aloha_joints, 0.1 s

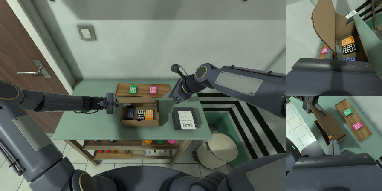R joints -21 8 -13 114 12 39 117, 435 -108 257, 30 47 -83, 86 -50 4, 0. L joints 32 46 21 107 60 47 -9, 488 83 140, 25 -93 -28, -75 0 -67, 9. Torso joints 536. Base. Head 0 50. Camera 49 0 725, 64 0 -77, 0 -100 0
[0.558, 0.805, 0.371, 1.869, 1.051, 0.819, -0.163, 0.08, -0.367, 0.137, -0.222, 1.996, 0.215, 0.689, 2.035, 0.00, 0.536, 0.000, 0.000, 0.000, 0.001, 0.873]

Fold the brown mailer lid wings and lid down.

[0.510, 0.781, 0.348, 1.868, 1.037, 0.776, -0.094, 0.00, -0.429, 0.108, -0.211, 2.134, 0.126, 0.550, 2.125, 0.05, 0.536, 0.000, 0.000, 0.000, 0.002, 0.872]
